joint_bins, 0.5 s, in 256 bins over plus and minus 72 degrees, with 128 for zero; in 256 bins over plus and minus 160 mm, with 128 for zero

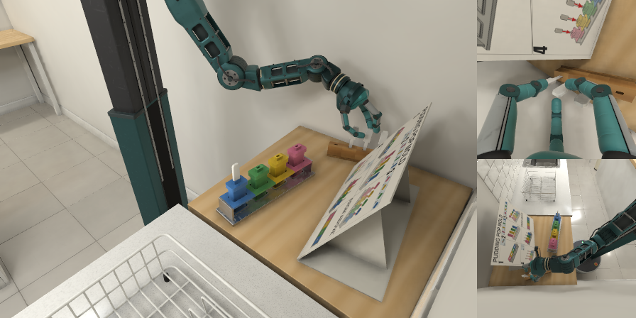R joints -9 24 77 -50 -46 -110, 686 10 1036, 56 -7 -82, -65 58 -49, 34, tips 0 -25 152, 22 13 153, -22 13 152. Torso joints 838. Base. Camera 599 -906 1549, -28 76 -59, 95 32 -5

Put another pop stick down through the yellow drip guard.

127 128 124 126 130 132 57 128 129 128 127 127 129 128 128 128 128 128 128 128
